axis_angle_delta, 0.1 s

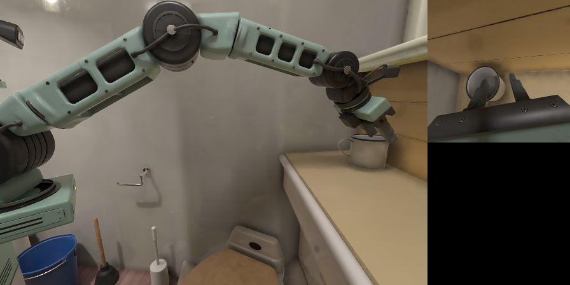R 978 -462 956, 67 -26 -70, -46 -88 -12, 45. Camera 364 -642 1064, 52 82 -23, 84 -54 -4

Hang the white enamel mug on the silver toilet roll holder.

position: 1.3 -0.1 -1.8; rotation: 0.37 0.66 0.65 3.1
